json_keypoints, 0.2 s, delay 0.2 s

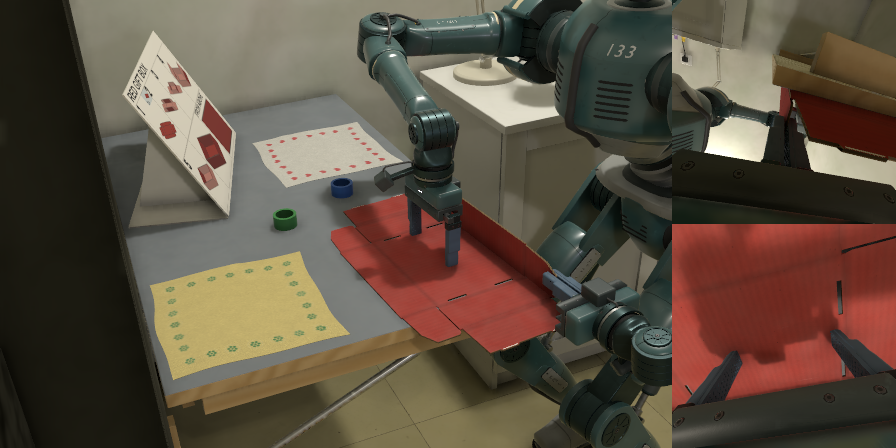R 421 -25 795, 0 0 -100, -4 -100 0, 110. L 349 198 817, -3 -100 0, 100 -3 -6, 3. Base. Camera 1049 950 1488, -36 -79 -49, -89 45 -7
{"right": {"points": [420.0, -24.7, 915.1, 423.0, 40.2, 795.2, 418.1, -89.4, 795.0]}, "left": {"points": [353.0, 317.6, 817.6, 360.2, 197.3, 816.8, 337.7, 198.1, 818.1]}, "base": [0.0, 0.0, 0.000]}

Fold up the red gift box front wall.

{"right": {"points": [419.8, -24.5, 910.9, 422.4, 40.2, 790.8, 418.0, -89.7, 791.1]}, "left": {"points": [361.9, 316.5, 815.2, 369.8, 196.2, 812.2, 346.9, 196.9, 819.5]}}
